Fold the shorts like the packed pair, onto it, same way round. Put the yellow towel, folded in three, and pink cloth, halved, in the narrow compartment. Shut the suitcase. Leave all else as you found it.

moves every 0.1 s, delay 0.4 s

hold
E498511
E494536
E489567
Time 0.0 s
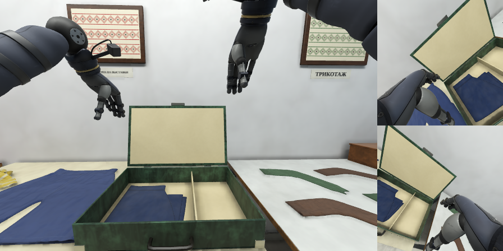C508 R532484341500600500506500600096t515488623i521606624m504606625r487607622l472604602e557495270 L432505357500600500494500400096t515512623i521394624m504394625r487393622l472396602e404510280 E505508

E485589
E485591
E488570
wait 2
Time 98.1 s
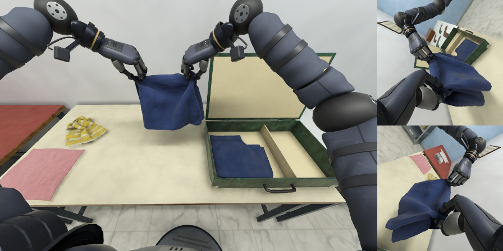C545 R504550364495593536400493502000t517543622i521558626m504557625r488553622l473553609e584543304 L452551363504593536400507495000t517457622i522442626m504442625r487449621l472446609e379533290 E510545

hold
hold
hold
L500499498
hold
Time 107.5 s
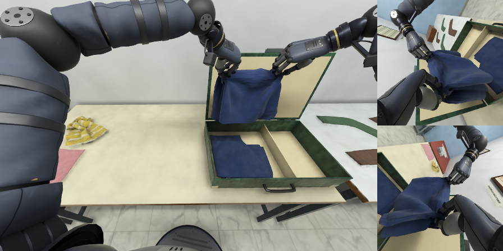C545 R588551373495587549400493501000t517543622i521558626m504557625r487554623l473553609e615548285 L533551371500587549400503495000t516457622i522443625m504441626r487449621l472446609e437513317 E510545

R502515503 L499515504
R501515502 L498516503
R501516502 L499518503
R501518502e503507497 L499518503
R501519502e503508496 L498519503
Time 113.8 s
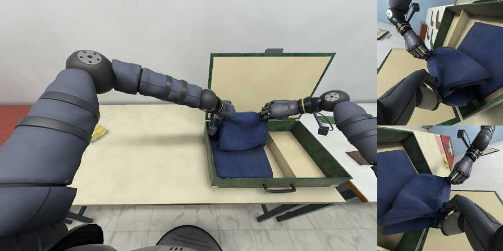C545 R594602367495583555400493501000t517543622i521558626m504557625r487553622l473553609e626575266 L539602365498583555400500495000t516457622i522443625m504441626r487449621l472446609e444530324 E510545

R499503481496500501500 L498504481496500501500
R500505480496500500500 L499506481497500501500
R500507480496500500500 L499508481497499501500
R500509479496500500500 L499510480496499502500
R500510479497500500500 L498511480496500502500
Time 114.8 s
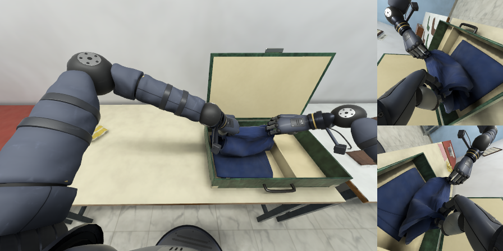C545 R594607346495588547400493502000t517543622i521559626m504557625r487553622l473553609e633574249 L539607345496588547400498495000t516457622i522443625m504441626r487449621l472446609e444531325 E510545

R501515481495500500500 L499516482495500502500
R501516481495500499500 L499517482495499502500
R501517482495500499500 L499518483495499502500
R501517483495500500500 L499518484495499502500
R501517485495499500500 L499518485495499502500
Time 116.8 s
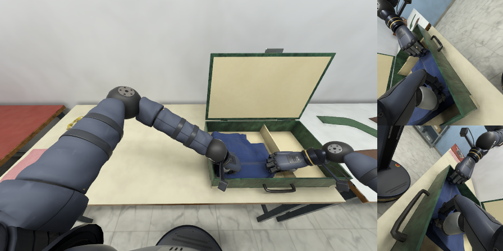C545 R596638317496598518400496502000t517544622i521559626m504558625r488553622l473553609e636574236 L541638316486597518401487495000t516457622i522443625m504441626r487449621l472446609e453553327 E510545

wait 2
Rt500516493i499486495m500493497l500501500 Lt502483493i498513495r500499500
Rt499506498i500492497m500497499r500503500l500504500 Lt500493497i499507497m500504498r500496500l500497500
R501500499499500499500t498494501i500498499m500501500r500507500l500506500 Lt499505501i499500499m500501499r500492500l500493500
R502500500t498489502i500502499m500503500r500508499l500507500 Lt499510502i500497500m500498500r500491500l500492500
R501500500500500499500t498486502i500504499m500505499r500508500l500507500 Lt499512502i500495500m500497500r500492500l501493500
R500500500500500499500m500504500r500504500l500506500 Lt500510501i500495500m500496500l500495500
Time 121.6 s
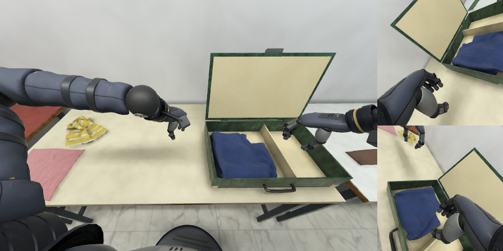C545 R590584318502600502443499582039t515520624i521574625m504574625r487575622l473577609e639558230 L488590333497600501450499414040t514480624i521426625m504426625r487426621l472424609e396530307 E510545

R492493500499512501500 L471498513500487499500
R493494501499511501500 L473499513500488499500
R496497501500507500500 L483500508500493500500
R499499500500502500500
hold
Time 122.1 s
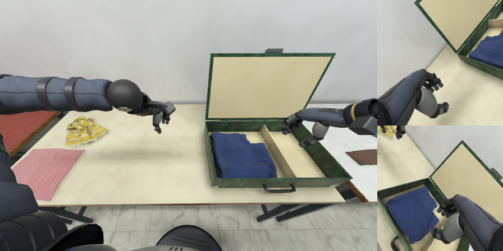C545 R587579318501600501463499593039t515520624i521574625m504574625r487575622l473577609e639558234 L472588340499600500473500404040t514480624i521426625m504426625r487426621l472424609e386533298 E510545

hold
hold
hold
R499501501 L499500501
R499501501
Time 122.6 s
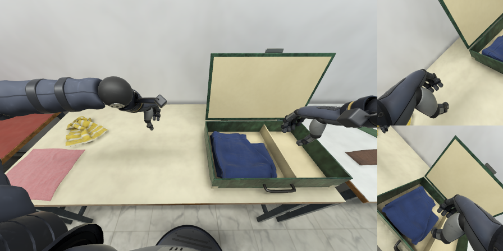C545 R585577318500600500473500596039t515520624i521574625m504574625r487575622l473577609e639559237 L465588343500600500484500401040t514480624i521426625m504426625r487426621l472424609e382535295 E510545

hold
hold
hold
B500500502
B500500506
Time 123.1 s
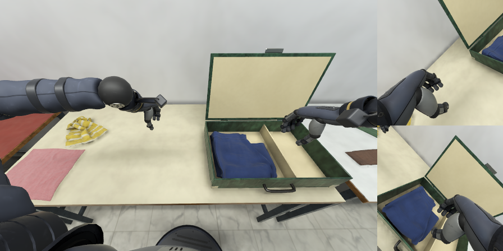C545 R585577319500600500473500596039t515520624i521574625m504574625r487575622l473577609e639559237 L464588343500600500483500401040t514480624i521426625m504426625r487426621l472424609e383535295 E510545

B500500512
B500500519
B500500526
R498500500 L499500500 B500500531
B500500537
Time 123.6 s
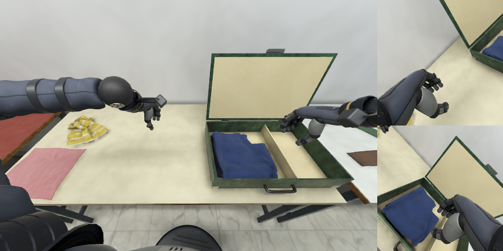C545 R584578319500600500473500596039t515520624i521574625m504574625r487575622l473577609e639559237 L464588343500600500483500401040t514480624i521426625m504426625r487426621l472424609e383535295 E510545

L499500500 B500500542
B500500548
L499500500500499500500 B500500553
R499499501 B500500558
B500500562
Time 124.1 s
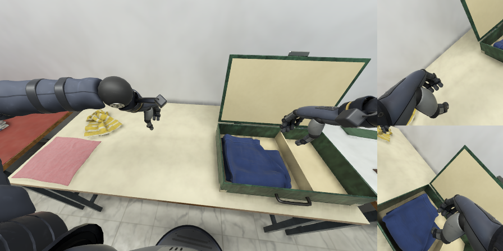C545 R584578319500600500473500596039t515520624i521574625m504574625r487575622l473577609e639559235 L464588343500600500483500401040t514480624i521426625m504426625r487426621l472424609e384535297 E510545

B500500566
L499500499 B500500570
B500500573
B500500576
B500500579
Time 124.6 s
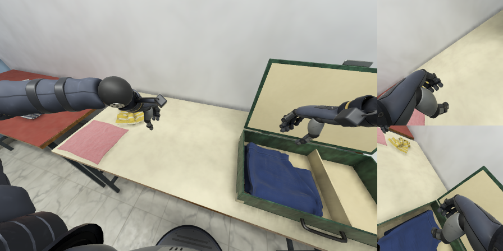C545 R584577319500600500473500596039t515520624i521574625m504574625r487575622l473577609e638559238 L464588343500600500484500401040t514480624i521426625m504426625r487426621l472424609e382535295 E510545

B500500581
B500500582
B500500583
B500500585
B500500585
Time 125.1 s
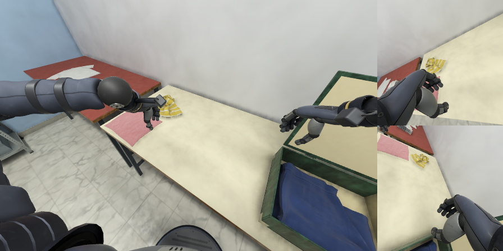C545 R584577319500600500473500596039t515520624i521574625m504574625r487575622l473577609e639559234 L464588343500600500484500401040t514480624i521426625m504426625r487426621l472424609e385535298 E510545

R499500500 B500500584
B500500583
B500500582
B500500581
B500500578
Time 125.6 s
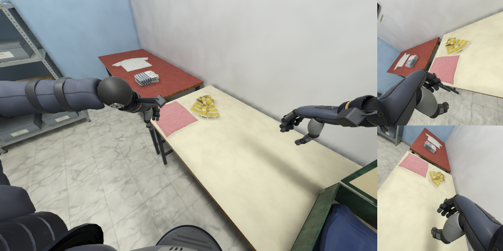C545 R584577319500600500473500596039t515520624i521574625m504574625r487575622l473577609e639559234 L464588343500600500484500401040t514480624i521426625m504426625r487426621l472424609e385535298 E510545

B500500575
B500500572
R501500499 B500500569
B500500565
B500500560
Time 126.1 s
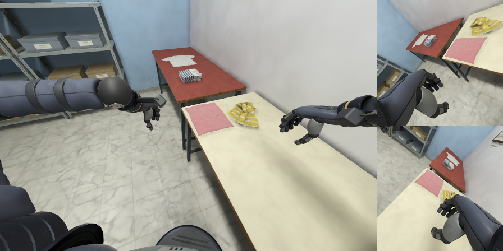C545 R584577319500600500473500596039t515520624i521574625m504574625r487575622l473577609e639559234 L464588343500600500484500401040t514480624i521426625m504426625r487426621l472424609e384535298 E510545

B500500555
B500500550
L501500500 B500500545
B500500540
R501500499 B500500534
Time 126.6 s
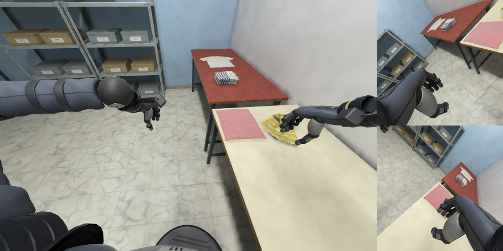C545 R584578319500600500473500596039t515520624i521574625m504574625r487575622l473577609e639559238 L464588343500600500484500401040t514480624i521426625m504426625r487426621l472424609e382535295 E510545

B500500528
L501499500 B500500522
B500500516
R501500499 L501500500 B500500509
L501500500
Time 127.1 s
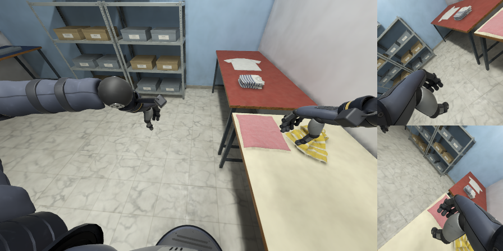C545 R584578319500600500473500596039t515520624i521574625m504574625r487575622l473577609e639559238 L464588343500600500484500401040t514480624i521426625m504426625r487426621l472424609e382535295 E510545

B505500500
B513500500
B522500500
B530500500
B537500500
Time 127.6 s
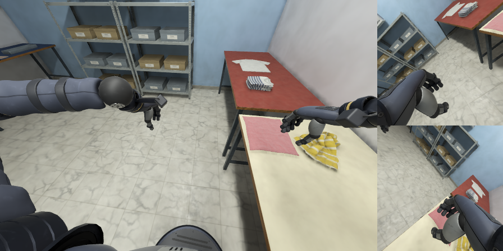C545 R584578319500600500473500596039t515520624i521574625m504574625r487575622l473577609e639559237 L464588343500600500484500401040t514480624i521426625m504426625r487426621l472424609e383535295 E510545

L500501502500501500500 B544500500
R500500501 B551500500
B557500500
B561500500
B565500500
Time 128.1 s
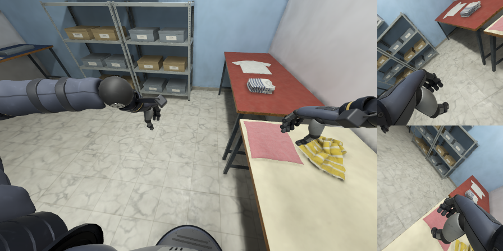C545 R584578319500600500473500596039t515520624i521574625m504574625r487575622l473577609e638559235 L464588343500600500484500401040t514480624i521426625m504426625r487426621l472424609e382535293 E510545

B567500501
B569500501
B570500501
L500500500 B569500500
B567500500
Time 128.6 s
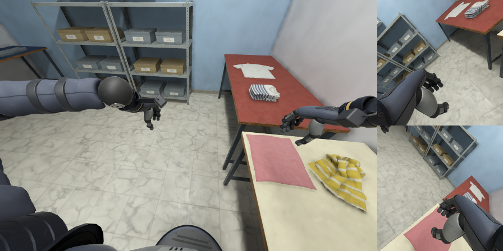C545 R584578319500600500473500596039t515520624i521574625m504574625r487575622l473577609e639559238 L464588344500600500483500401040t514480624i521426625m504426625r487426621l472424609e382535295 E510545

B565500500
B562500500
B557500500
B551500501
B544500501
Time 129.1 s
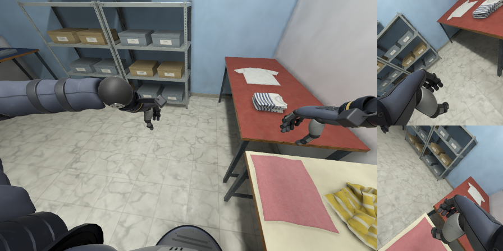C545 R584578319500600500473500596039t515520624i521574625m504574625r487575622l473577609e638559234 L464588343500600500483500401040t514480624i521426625m504426625r487426621l472424609e382535291 E510545

B537500500
B530500500
B523500500
B514500500
hold
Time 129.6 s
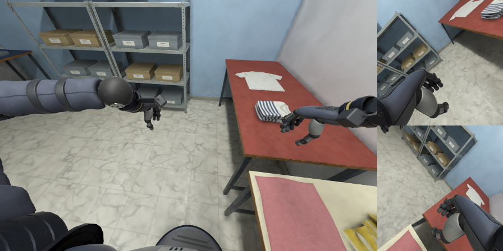C545 R584578319500600500473500596039t515520624i521574625m504574625r487575622l473577609e638559235 L464588343500600500483500401040t514480624i521426625m504426625r487425621l472424609e382535292 E510545

B500500497
B500500490
B500500483
B500500476
R502501501 B500500470
